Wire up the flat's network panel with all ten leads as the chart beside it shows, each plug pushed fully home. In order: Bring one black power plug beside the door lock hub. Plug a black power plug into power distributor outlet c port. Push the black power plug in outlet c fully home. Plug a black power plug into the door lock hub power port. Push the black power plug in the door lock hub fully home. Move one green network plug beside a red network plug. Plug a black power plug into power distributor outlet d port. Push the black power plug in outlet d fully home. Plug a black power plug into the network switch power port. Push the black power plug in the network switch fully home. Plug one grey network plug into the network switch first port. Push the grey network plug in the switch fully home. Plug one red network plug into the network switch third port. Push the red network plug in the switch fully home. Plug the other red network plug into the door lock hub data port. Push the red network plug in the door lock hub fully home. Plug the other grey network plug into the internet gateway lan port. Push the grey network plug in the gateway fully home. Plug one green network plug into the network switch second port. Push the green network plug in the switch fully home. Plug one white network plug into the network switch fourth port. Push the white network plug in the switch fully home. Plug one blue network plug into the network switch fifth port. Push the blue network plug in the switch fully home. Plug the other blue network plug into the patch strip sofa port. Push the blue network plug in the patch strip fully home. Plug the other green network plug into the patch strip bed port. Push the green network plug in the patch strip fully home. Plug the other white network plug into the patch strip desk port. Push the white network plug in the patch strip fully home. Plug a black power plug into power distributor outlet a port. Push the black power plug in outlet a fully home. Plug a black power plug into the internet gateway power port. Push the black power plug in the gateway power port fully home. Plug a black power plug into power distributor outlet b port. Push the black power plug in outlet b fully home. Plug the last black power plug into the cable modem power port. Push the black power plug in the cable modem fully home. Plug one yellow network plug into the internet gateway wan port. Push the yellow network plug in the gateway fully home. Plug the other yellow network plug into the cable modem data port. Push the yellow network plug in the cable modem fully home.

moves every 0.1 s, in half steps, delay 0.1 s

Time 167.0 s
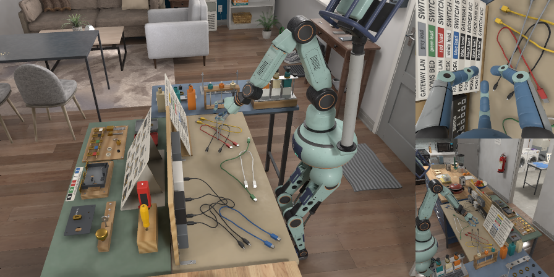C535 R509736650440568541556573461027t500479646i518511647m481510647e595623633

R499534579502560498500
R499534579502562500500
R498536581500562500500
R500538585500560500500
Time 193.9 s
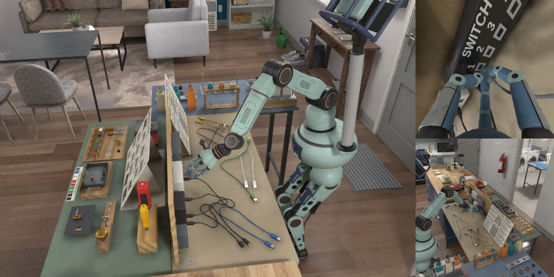C535 R474757558421561494560580504004t500498643i514502645m489508645e571655597

hold
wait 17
R502500500491506505500
R504500501481514507500
R504500499477516506500
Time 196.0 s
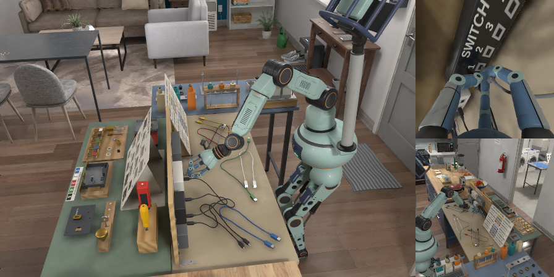C535 R475757558419559493559581498004t500498643i514502645m489508645e571655597

R502500500479514506500
R500502500487508504500
hold
hold
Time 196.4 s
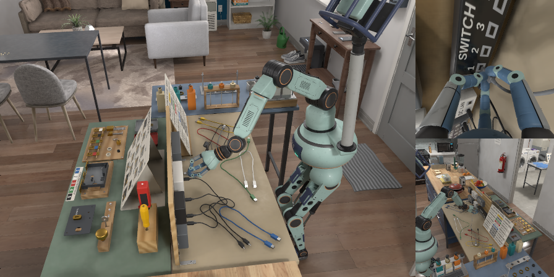C535 R475757558417555493555582483004t500498643i514502645m489508645e571656597

hold
hold
hold
hold
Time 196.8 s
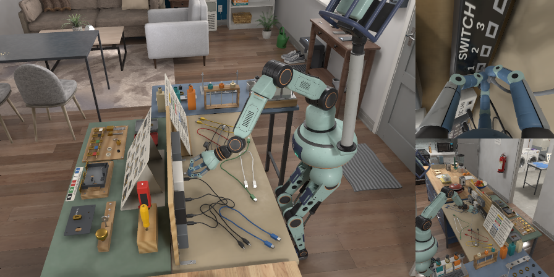C535 R475757558417555493555582483004t500498643i514502645m489508645e571656596

hold
hold
hold
hold
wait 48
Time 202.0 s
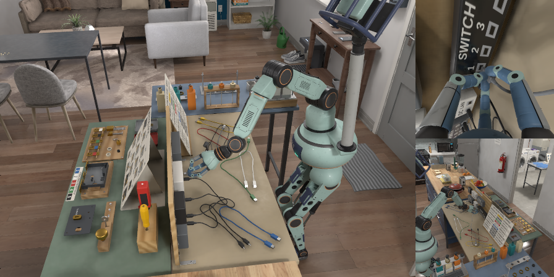C535 R475757558417555493555582483004t500498643i514502645m489508645e571656596

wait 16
R498498500500502502500
R498498500500504502500
R496498499
R494500501
